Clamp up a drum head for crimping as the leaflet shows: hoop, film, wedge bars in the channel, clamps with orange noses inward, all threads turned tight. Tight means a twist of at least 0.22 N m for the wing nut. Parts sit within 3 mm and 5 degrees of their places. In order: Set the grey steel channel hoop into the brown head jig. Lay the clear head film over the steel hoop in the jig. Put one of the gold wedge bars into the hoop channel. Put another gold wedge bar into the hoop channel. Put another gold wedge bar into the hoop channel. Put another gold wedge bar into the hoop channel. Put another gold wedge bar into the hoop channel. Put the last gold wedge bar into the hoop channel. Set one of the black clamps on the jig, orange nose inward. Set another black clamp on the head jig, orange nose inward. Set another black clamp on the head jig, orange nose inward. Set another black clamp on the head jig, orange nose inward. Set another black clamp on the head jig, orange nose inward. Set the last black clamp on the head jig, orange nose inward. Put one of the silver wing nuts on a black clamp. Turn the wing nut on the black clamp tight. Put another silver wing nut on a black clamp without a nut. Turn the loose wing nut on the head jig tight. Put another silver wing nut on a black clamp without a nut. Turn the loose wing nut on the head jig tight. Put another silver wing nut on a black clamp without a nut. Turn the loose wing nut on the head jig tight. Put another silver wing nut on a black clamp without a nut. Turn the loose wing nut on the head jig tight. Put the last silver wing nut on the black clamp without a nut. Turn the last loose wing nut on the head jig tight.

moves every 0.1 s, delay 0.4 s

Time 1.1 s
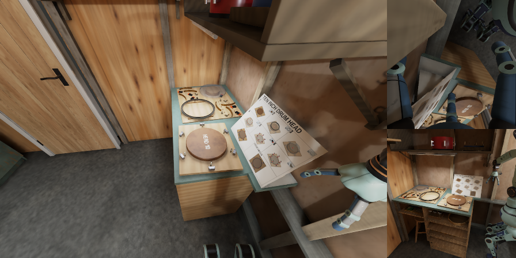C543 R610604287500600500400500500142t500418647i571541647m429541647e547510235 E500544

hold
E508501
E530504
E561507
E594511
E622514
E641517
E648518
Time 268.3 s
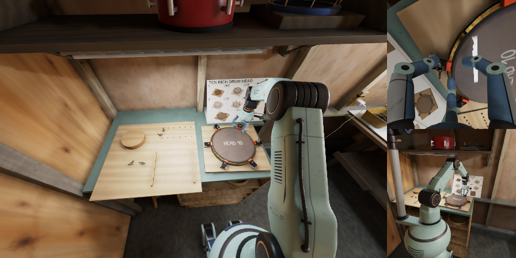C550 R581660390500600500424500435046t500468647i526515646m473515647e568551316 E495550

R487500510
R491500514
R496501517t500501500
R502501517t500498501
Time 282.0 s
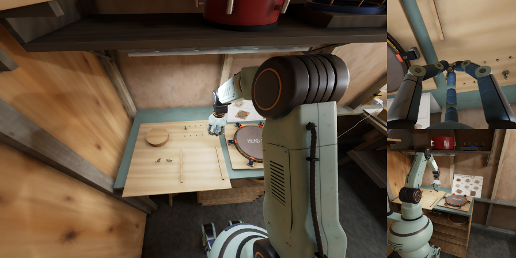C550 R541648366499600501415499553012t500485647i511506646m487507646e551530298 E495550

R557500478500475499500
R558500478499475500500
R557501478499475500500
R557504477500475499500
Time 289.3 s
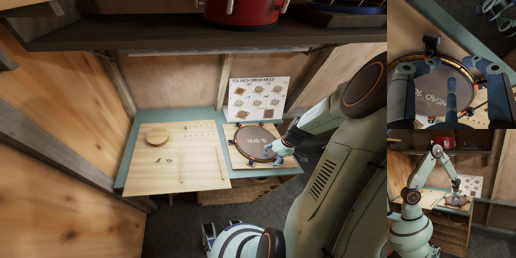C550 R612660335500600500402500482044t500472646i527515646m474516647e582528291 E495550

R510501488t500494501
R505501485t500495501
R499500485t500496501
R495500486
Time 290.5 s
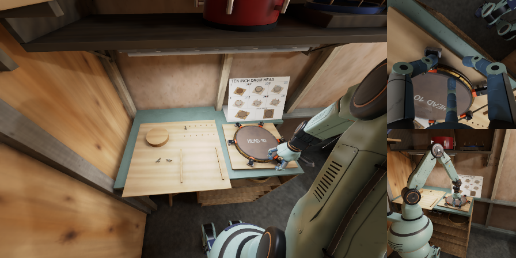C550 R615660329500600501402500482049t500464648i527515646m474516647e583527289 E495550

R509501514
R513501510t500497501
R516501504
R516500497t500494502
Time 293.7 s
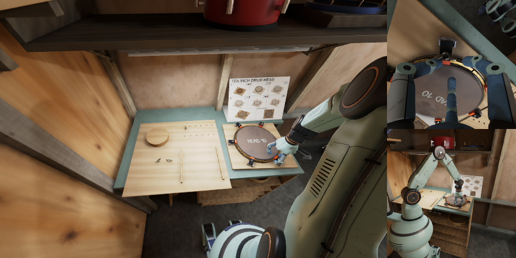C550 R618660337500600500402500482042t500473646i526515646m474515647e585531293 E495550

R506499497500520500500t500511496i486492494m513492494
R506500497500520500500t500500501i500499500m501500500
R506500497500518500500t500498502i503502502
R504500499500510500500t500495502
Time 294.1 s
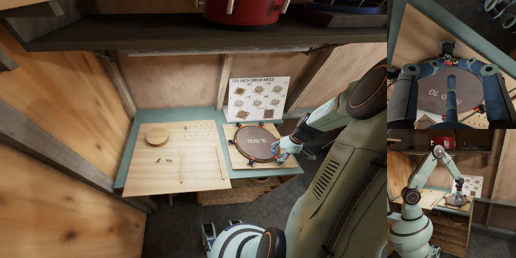C550 R621656336500600500400500497027t500479647i519511647m481511647e585529290 E495550

hold
hold
R500500500500500500500m499500500
R500501500
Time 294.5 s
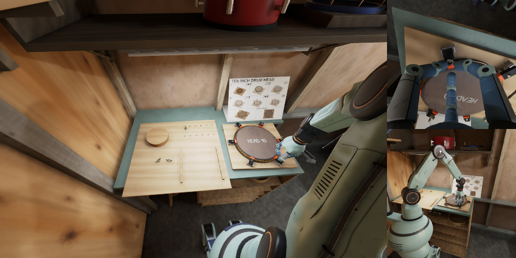C550 R623656335500600500403500525021t500481647i516509646m484510646e586529290 E495550

R504503499
R508506497500502500500
R506509497500511500500
R502511498500522500500
R498507497500537499500
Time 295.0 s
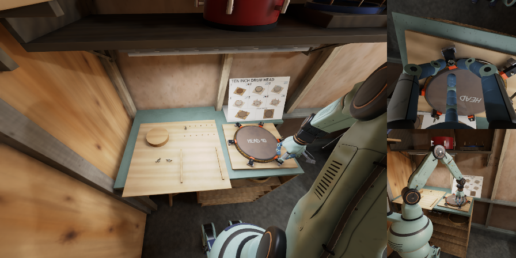C550 R624656335500600500403500526024t500480646i517510647m482510646e586529290 E495550

R497502496500550499500
R496500497500556500500
R496500498500557500500
R496500499499556500500
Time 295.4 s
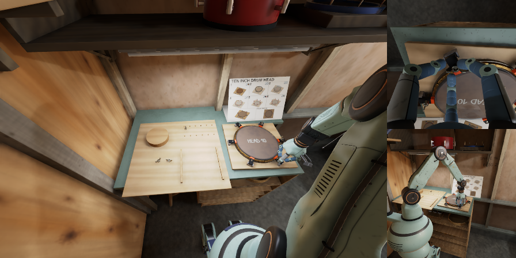C550 R626660334500600500413500549024t500480646i517510647m482510646e589531291 E495550

R495500500499557500500
R495500501500558500500
R496500501500558500500i500502500m501498500
R497500502500557500500
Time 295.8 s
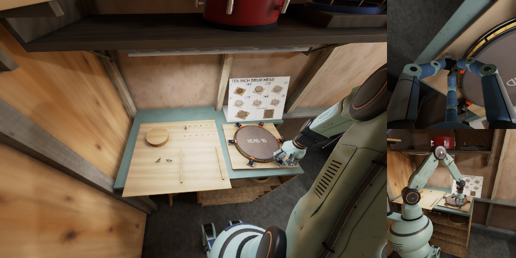C550 R624660333500600500477500597025t500480646i518509647m482511647e588530291 E495550

R497500504500557500500m501497500
R497500504500557500500i498503500
R498500504500558500500m501496499
R500500505500558500500
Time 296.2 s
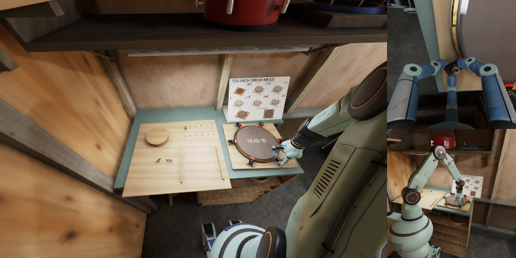C550 R622660333500600500568500573026t500480646i519509647m482512647e587530291 E495550

R501500505500558500500i497505500m502494499
R501500504500558500500m502492498
R502500503500554500500i498507500m503491498
R502500502500533500500i498509500m504489497
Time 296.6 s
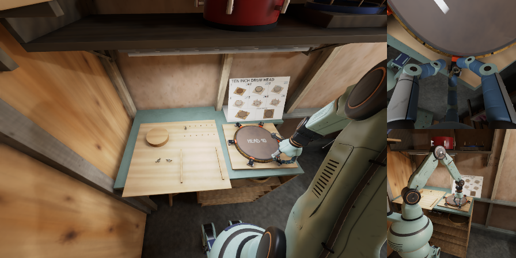C550 R621660335500600500600500507027t500480646i519507647m481514648e586530292 E495550

R500500500500512500500i498512501m504487497
Ri498514502m504485497
Ri497516502m503484497
R500500500500503500500i497517502m503482496
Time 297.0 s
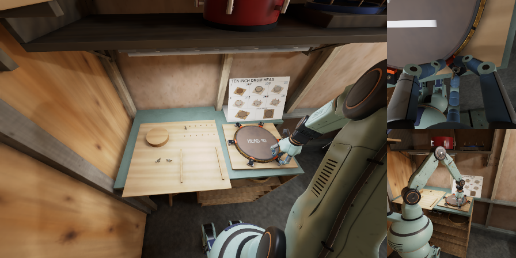C550 R622660337500600500575500434028t500480646i520501645m482519648e587531293 E495550

R501500500500515500500i497518502m504481496
R502500501500526499500i497520502m504479495
R501500501500519499500i496521502m504478495
R500500500500508500500i496522502m504477494
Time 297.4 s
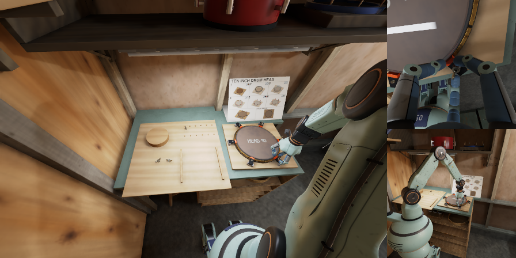C550 R622660337500600500572500431028t500480646i520501645m483520648e587531293 E495550

Ri496524502m504475494
Ri496525502m504474493
R499500499500499500500i496526502m505473493
R499500498500487500500i496528501m505472492
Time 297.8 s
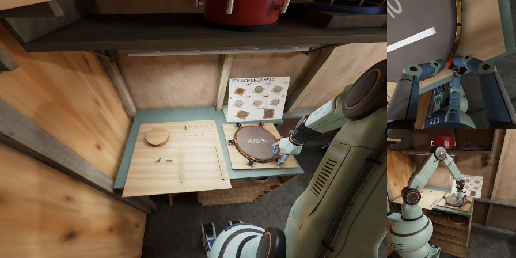C550 R622660337500600500554500416028t500480646i520501645m483520648e587532293 E495550

R498500498500472500500i496529501m505471491
R497498497501462500500i496529501m506471491
R497495496501460501500i495528500m506471490
R496486497500475501500i494527499m506473490
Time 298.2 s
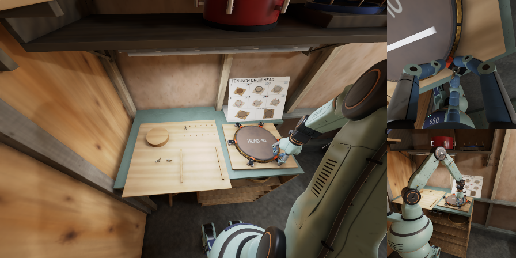C550 R622660337500600500561500421027t500480646i520503646m482517648e587532293 E495550

R491476499500489500500
R473474500500487499500i489517497m507488493
R453481501500479500500t500498500i500490500m496512505
R442488503499473500500i504480501m494519508
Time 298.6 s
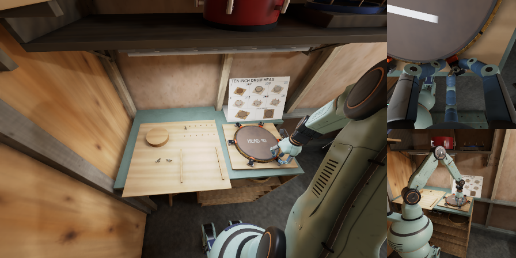C550 R620658336499600500593501462031t500480646i522519649m479500645e585530291 E495550

R439494504499470500500i505480500m494518507
R438497506500468501500i503488500m497512503
R438499507500467501500i501493500m500508501
R437500506500466501500
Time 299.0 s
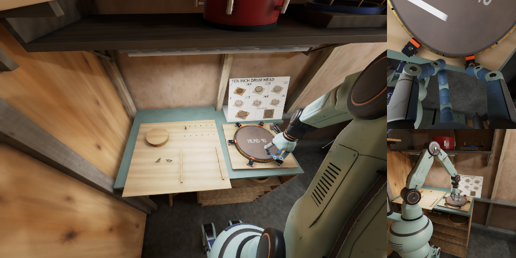C550 R606650336500600501599500485031t500479647i514529647m484493641e577524287 E495550

R437500505500467501500i500498500
R437501503500466501500
R437501501500466501500
R436500500500466501500
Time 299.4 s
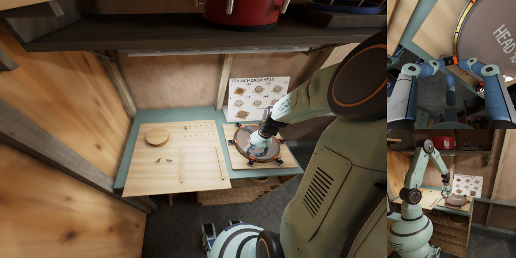C550 R575648339501600500592499540028t500478647i519511647m481510646e562519284 E495550

R437500499499466501500
R437501497499466501500
R437501497500467502500
R437501497500468502500
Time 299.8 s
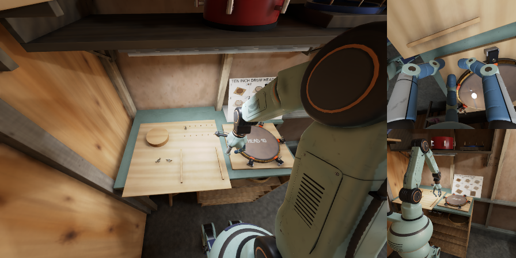C550 R551649339501600500565499576028t500478647i519511647m481511646e555519284 E495550

R436501497500468501500
R435500498500469501500
R436500499499470501500
R437502500499472501500
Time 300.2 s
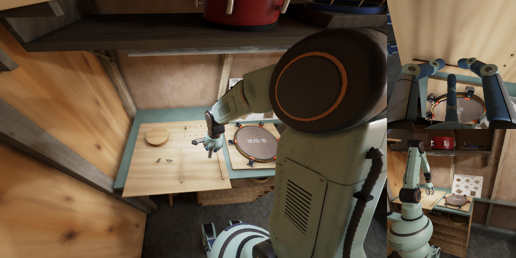C550 R523649338501600500520500598028t500478647i519511647m481511646e545520284 E495550

R436504501500473501500
R438509501500475501500
R440515501500476501500
R443521501500478501500
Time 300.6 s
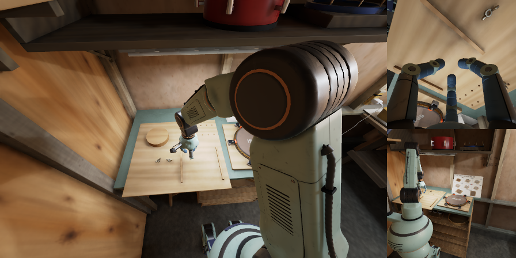C550 R495648337501600500473500596028t500478647i519511647m481511646e533524286 E495550

R448524501500481501500
R460521500500486501500
R474515501500491501500
R488508501500495501500
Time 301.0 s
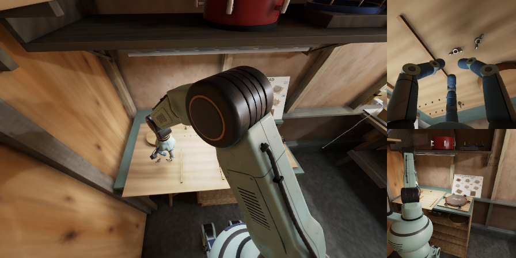C550 R465655337501600500436501577028t500478646i519511647m481511646e514537291 E495550

hold
R500500500
hold
R500502500
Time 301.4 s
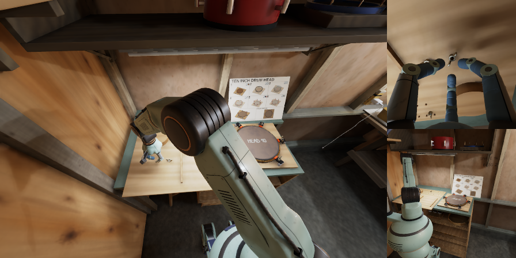C550 R452661337501600500425501566028t500478646i519511647m481511646e506545293 E495550

R500511500
R501521499
R500523500
R500519500
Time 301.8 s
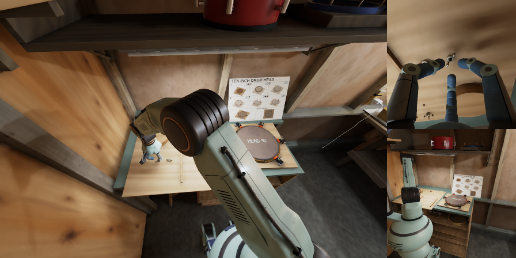C550 R452661337500600500425500566028t500478646i519511647m481511646e505546293 E495550

R500510500
hold
hold
Rt500506500i495497500m504497500
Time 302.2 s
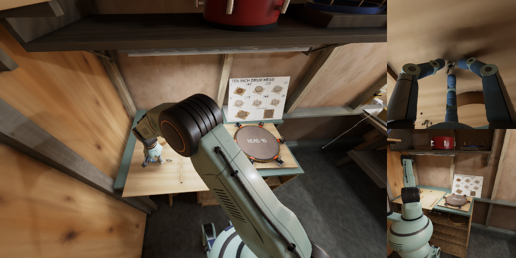C550 R452670337500600500425501566028t500478646i519511647m481511646e503550295 E495550

R500502500500500500500t500503500i499499500m501499500
Rt500504499i494496498m505496498
Rt500505498i492496497m507496497
hold
R500501500
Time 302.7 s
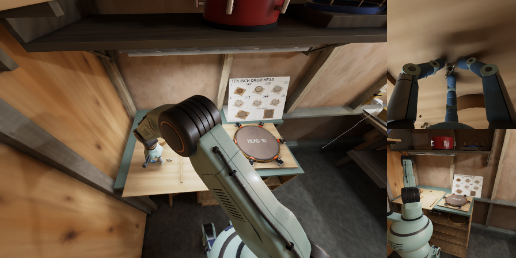C550 R452671337500600500425500566026t500479647i518511646m482511646e502551296 E495550

Rt500503499i498498499m503498499
hold
hold
R501490501t500503499m503497499
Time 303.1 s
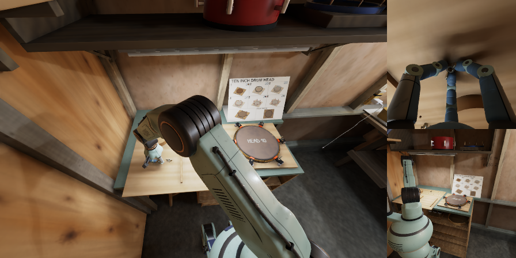C550 R452671337500600500425500566013t500484645i511507644m487508644e502551296 E495550

R504478502500498500500
R517467507500493500500t500504499
R530462514500487500500i497498499
R540463520500483500500
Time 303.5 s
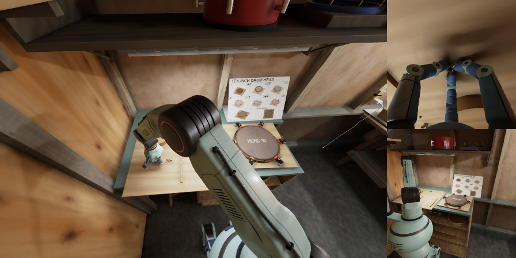C550 R452671336500600500425500566013t500484645i511507644m488507645e503550295 E495550

R546469522500481500500t500504498m504497498
R550480523500480500500
R553489525500479500500
R555494526500478499500
